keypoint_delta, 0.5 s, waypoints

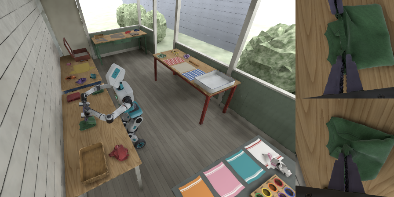R -932 1371 1369, -6 85 -52, 85 32 42, 4. L -875 1371 1258, -43 89 17, 85 33 42, 7. Base. Camera 1506, -3 64 77, 100 5 0

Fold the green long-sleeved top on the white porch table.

R447540474492495498484494493 L448540473490498496484491493 B500500500
